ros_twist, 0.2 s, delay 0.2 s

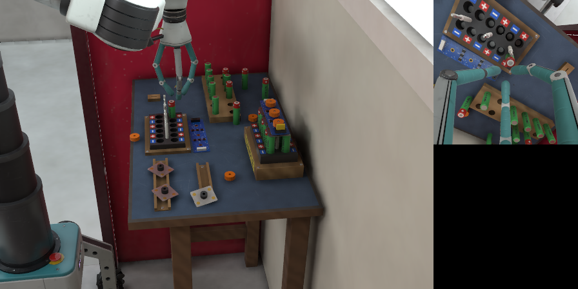R 470 30 91, 0 0 -100, -5 100 0, 21, tips 0 -17 199, 15 9 200, -15 8 200. Camera 410 -1320 804, 10 83 -55, 99 -12 -1

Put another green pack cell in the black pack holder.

twist: {linear: {x: 0.172, y: 0.013, z: 0.004}, angular: {x: 0.01, y: -0.03, z: 0.60}}
gripper: {position: 0.022}
thumb: {thumb_x: 0.000, thumb_y: 0.000, thumb_z: 0.000}
index: {index_x: 0.000, index_y: 0.000, index_z: 0.000}
middle: {middle_x: 0.000, middle_y: 0.000, middle_z: 0.000}
